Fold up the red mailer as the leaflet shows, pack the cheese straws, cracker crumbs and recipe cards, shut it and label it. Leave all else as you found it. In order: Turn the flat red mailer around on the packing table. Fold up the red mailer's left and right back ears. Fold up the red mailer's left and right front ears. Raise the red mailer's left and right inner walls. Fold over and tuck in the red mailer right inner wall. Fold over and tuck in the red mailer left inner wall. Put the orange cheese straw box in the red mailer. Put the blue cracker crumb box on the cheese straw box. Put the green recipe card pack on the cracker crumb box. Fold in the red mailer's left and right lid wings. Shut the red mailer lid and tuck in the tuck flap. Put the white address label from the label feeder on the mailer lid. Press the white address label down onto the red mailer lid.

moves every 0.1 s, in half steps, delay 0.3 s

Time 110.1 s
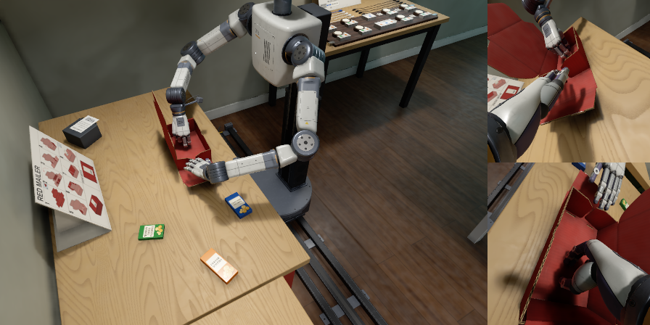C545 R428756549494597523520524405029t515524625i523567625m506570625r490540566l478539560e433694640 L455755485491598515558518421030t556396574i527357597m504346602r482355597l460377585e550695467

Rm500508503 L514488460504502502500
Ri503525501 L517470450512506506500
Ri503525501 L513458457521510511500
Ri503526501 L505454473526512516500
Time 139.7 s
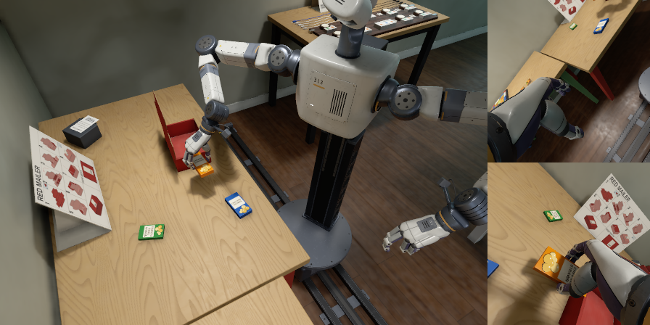C545 R451730487500600500416500447050t515511625i524577625m507577625r490542556l478541551e463656579 L612712379499600500600501504085t515504624i524403625m507403625r490459566l478461559e695631423

R446498622500512500500
R447502622500512500500
R450510613500512500500
R462546587
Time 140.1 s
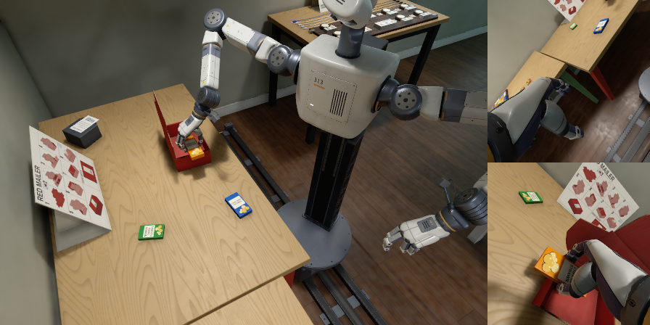C545 R440729511500600500411500454050t515511625i524577625m507577625r490542556l478541551e473635591 L612712379499600500600501504085t515504624i524403625m507403625r490459566l478461559e695630423

R476586553502506501500
R489606524
R496596507
R500570500
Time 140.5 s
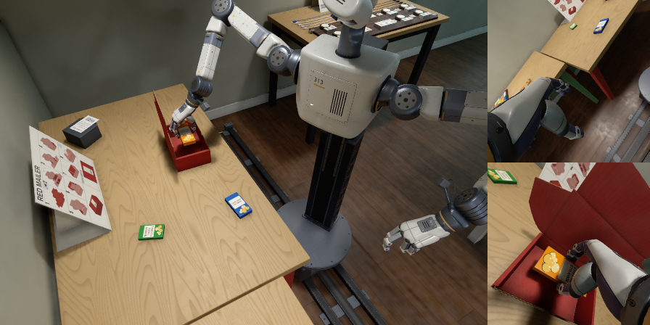C545 R431732533500600500408500460050t515511625i524577625m507577625r490542556l478541551e480626595 L612712379499600500600501504085t515504624i524403625m507403625r490459566l478461559e695630423

R502546499
R502528499
R500518500
R498512499
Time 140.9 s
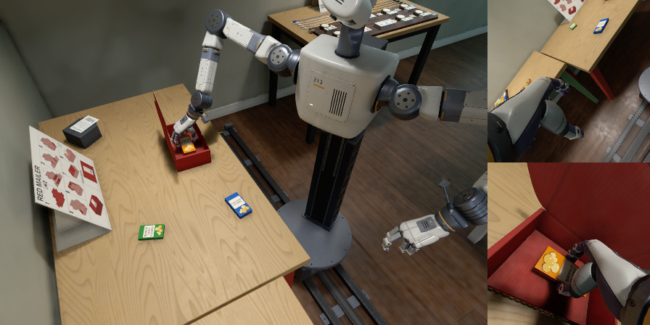C545 R429751536500600500408501462050t515511625i524577625m507577625r490542556l478541551e473638592 L611712379499600500600501504085t515504624i524403625m507403625r490459566l478461559e695630423

R498508499
hold
R502500501
hold
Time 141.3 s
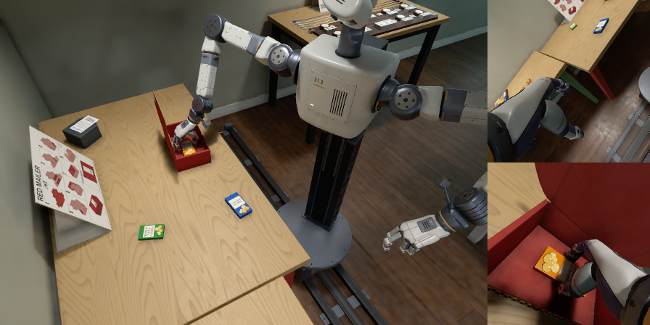C545 R429756536500600501408500462050t515511625i524577625m507577625r490542556l478541551e472642591 L612712379499600500600501504085t515504624i524403625m507403625r490459566l478461559e695630423

hold
hold
R500498500t500506500i500497500m500497500
R500496500t500501500i500499500m500499500
R500490500t500498500i500502500m500502500
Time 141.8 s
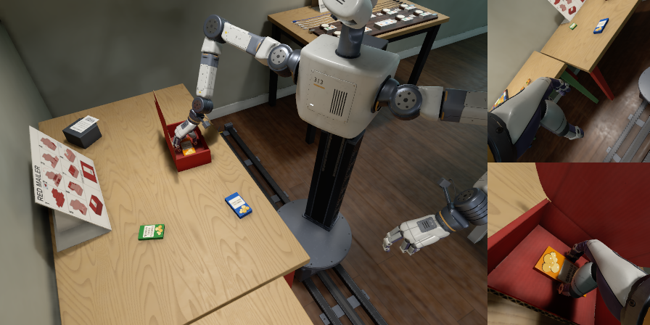C545 R429756536500600501408500462050t515511625i524577625m507576625r490542556l478541551e471642591 L612712379499600500600501504085t515504624i524403625m507403625r490459566l478461559e695630423

R500482500t500496500i500504500m500504500
R500464500t500491500i500513500m500513500r500499502l500499501
R500442500t500484499i500519500m500519500r500499504l500499504
R500412500t500490500i500515500m500515500l500499503
R504394495498498499500r500499506l501499506
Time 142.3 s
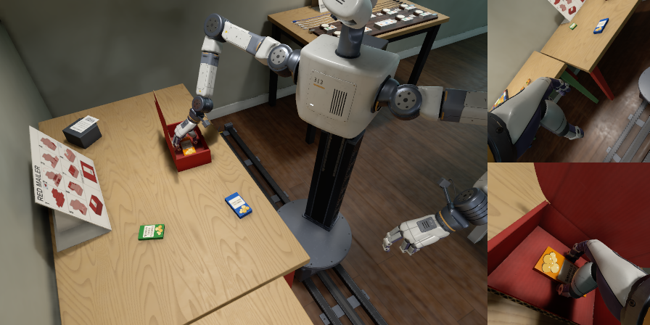C545 R429755536500600501408500462055t515509625i524579625m507579625r490542556l478541551e472641591 L612712379499600500600501504085t515504624i524403625m507403625r490459566l478461559e695630423

R524406469l501499504
R545434438500496500500r500499505l501499504
R563468414500494500500r500500502
R568492403500492500500r500500502
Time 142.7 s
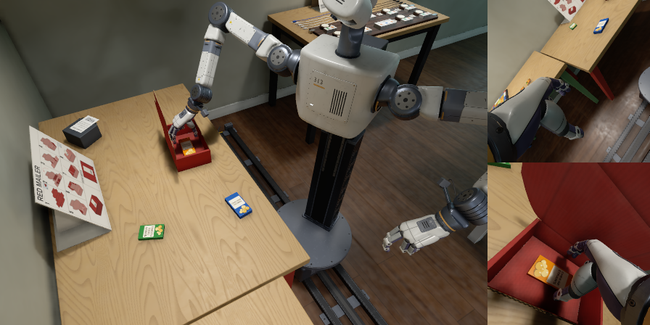C545 R429739536500600500408500462086t515496625i524597625m507596626r490541561l478540555e478630595 L612712379499600500600501504085t515504624i524403625m507403625r490459566l478461559e695630423

R574504397500492500500
R572506398500492500500
R562504395500492500500
R553504390500492500500
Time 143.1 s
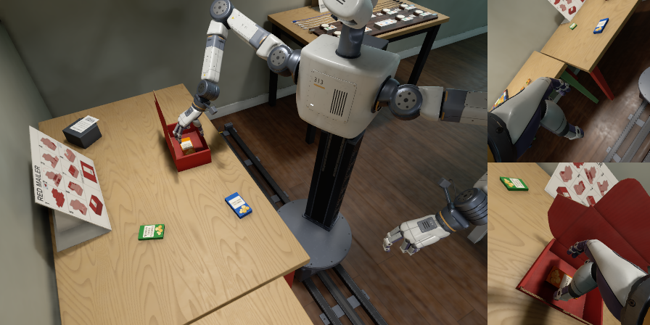C545 R440730521500600500409500458086t515496625i524597625m507597625r490540565l479539559e477629594 L612712379499600500600501504085t515504624i524403625m507403625r490459566l478461559e695630423

R552504386501492498500
R557506383498494499500
R569506387498494499500
R580504392500492500500e468610389
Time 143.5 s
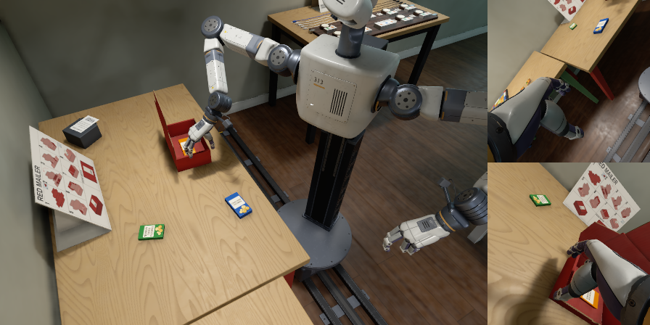C545 R453731500499600501412500453086t515496625i524597625m507597625r490540566l479539559e467646586 L612712379499600500600501504085t515504624i524403625m507403625r490459566l478461559e695630423

R589504403500492500500e480600382
R595504411500492500500e490590378
R592508414500494500500
R582510418500494500500
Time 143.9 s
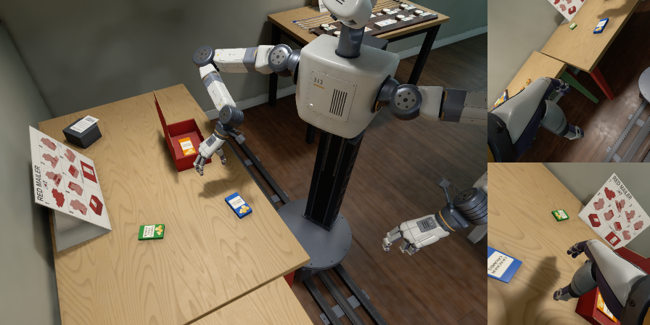C545 R467732477500600500414500449086t515496625i524597625m507597625r490540566l479539559e459669567 L612712379499600500600501504085t515504624i524403625m507403625r490459566l478461559e695630423

R564522431500494500500
R542532450
R520536475500498500500
R507532492
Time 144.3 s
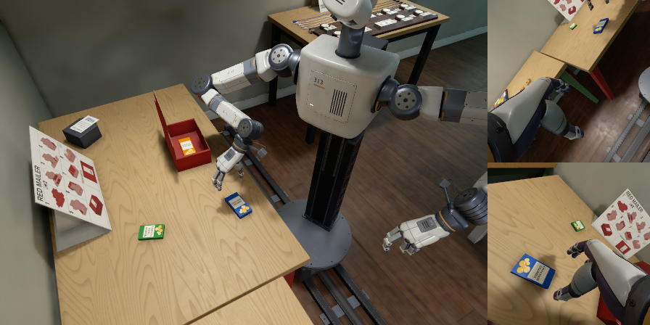C545 R485733459500600500416500445086t515496625i524597625m507597625r490540566l479539559e459686542 L612712379499600500600501504085t515504624i524403625m507403625r490459566l478461559e695630423

R500520500
R499508502
hold
hold
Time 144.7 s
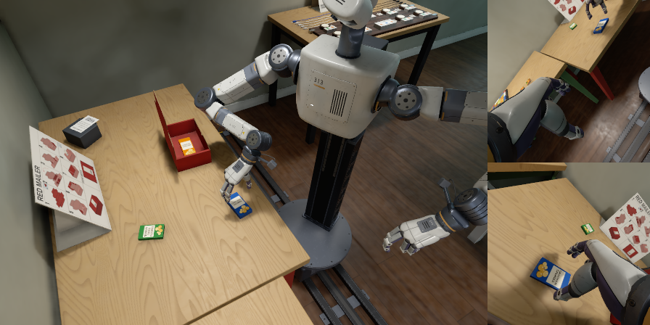C545 R490739452500600500418500443086t515496625i524597625m507597625r490540566l479539559e462693534 L612712379499600500600501504085t515504624i524403625m507403625r490459566l478461559e695630423

R499538498500494500500t500504500i500495500m500495500e502502507
R495574494500490500500e507510512
R497580497500492500500m500495500e509516511
R499560498t500503500i500495500m500495500
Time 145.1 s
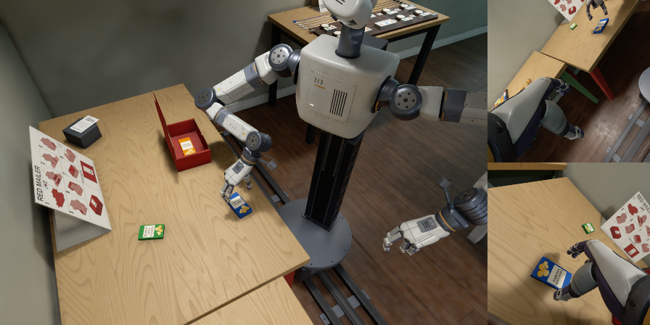C545 R490740453500600500418500443086t515496625i524597625m507597625r490540566l479539559e462693535 L612712379499600500600501504085t515504624i524403625m507403625r490459566l478461559e695630423

R501538498t500503500i500495500m500495500
R500522500i500495500m500495500
Rt500503500i500495500m500495500
R500502500t500503500i500495500m500495500
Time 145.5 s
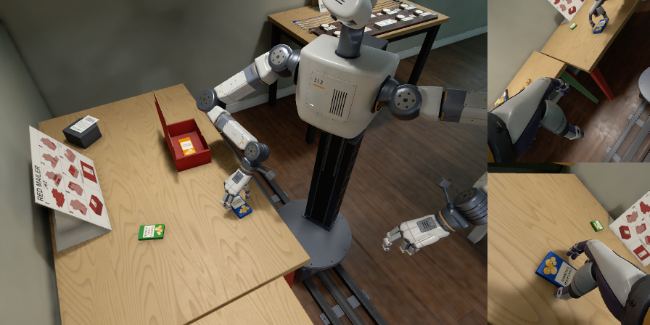C545 R490754452500600500420500440075t515501625i524591625m507591625r490540566l479539559e464696536 L612712379499600500600501504085t515504624i524403625m507403625r490459566l478461559e695631423

R500502500i500495500m500495500
Rt500503500i500495500m500495500
Ri500495500m500495500
Rt500503500i500495500m500495500
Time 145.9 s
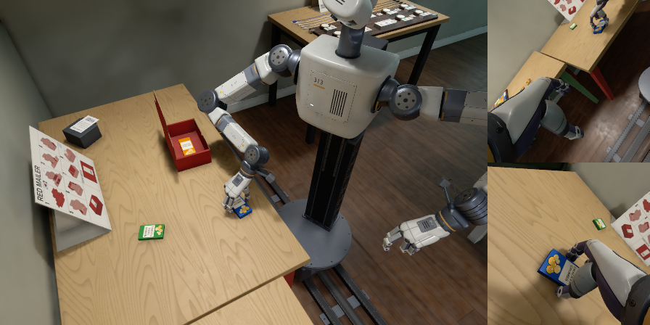C545 R490757452500600500420500440065t515504625i524585625m507584626r490540566l479539559e464697536 L612712379499600500600501504085t515504624i524403625m507403625r490459566l478461559e695631423

Rt500503500i500495500m500495500
Rt500498500i500495500m500494500
Rt500502500i500499500m500499500
Rt500508500i500499500m500498499r500500498l500500499
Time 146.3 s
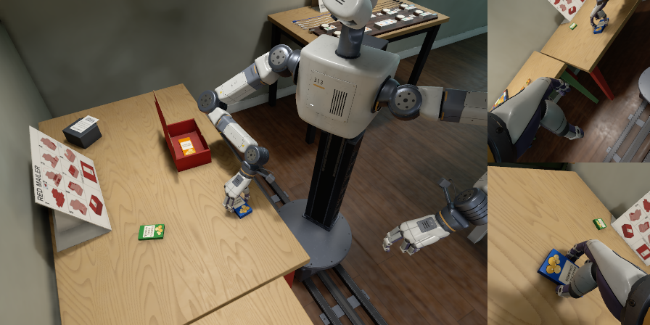C545 R490757452500600500420500440057t515507625i524579625m506578626r490540566l479539559e464697536 L612712379499600500600501504085t515504624i524403625m507403625r490459566l478461559e695631423

Rt501515499i500498499m500498498r500500497l501500497
Ri499496499m500496498
Ri499493499m500493498r500500497l501501497
R500488500i499492499r500500497l501501497
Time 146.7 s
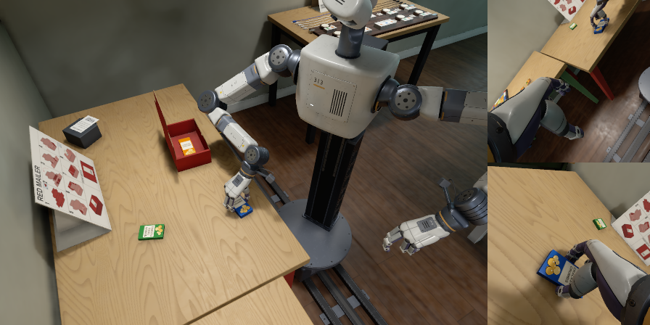C545 R490757452500600500420500440055t515506625i524577626m507576626r490540566l479539559e464697536 L612712379499600500600501504085t515504624i524403625m507403625r490459566l478461559e695631423

R500470500
R493444510r500500497l500500498
R478422531500502500500
R458424557500504500500t500512499m499494499r500501497l500500498e470438560
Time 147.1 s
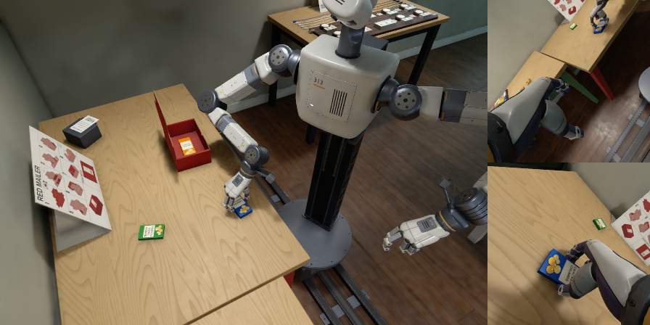C545 R490756452500600500420500440053t515509624i524577625m507577625r490540562l479540555e464697536 L612712379499600500600501504085t515504624i524403625m507403625r490459566l478461559e695631423

R440450583500508500500e474424590
R430474598500508500500
R428484604501508498500m500494499r500501498l500501499
R427484601502508499500
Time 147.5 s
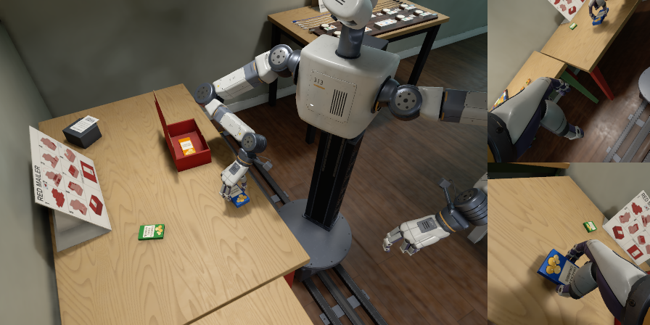C545 R486743457500600500420500441053t515508624i524577625m507576625r490540559l479540553e460690543 L612712379499600500600501504085t515504624i524403625m507403625r490459566l478461559e695631423

R421482598502510501500
R421482600500510500500r499502499l500501499
R428482604500510500500
R431484607500510500500
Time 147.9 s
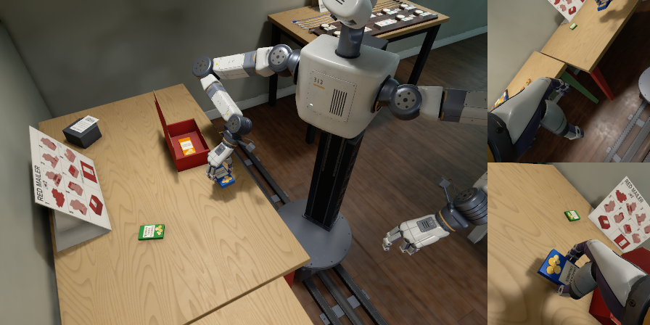C545 R471739478500600500416500445053t515508624i523577625m506576625r490541557l478541551e459672566 L612712379499600500600501504085t515504624i524403625m507403625r490459566l478461559e695630423

R432484605500508500500
R425482605500508500500
R426482603500510500500e554414545
R426482603500510500500
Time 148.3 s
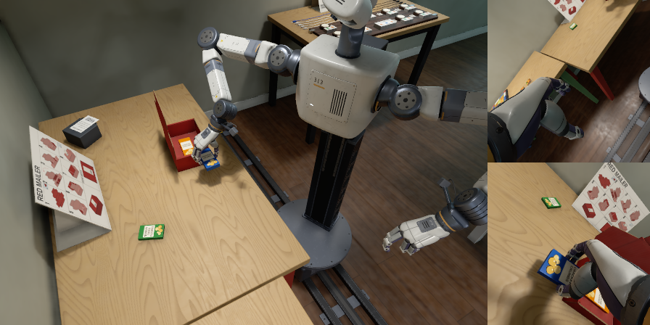C545 R457735498500600500413500451053t515508624i523577625m506576625r490543556l478542551e465649584 L612712379499600500600501504085t515504624i524403625m507403625r490459566l478461559e695630423

R426482601500510500500
R433500595502508501500
R441532581500506500500
R461564553500504500500
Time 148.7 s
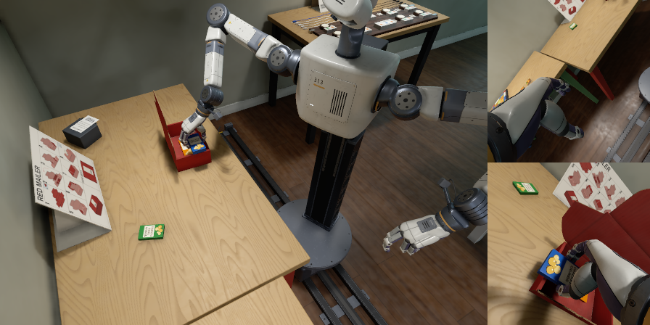C545 R442732519500600500410500457053t515508624i523577625m506576625r490543556l478542551e476631593 L612712379499600500600501504085t515504624i524403625m507403625r490459566l478461559e695631423

R480582525
R494578507
R500560500
R501538498
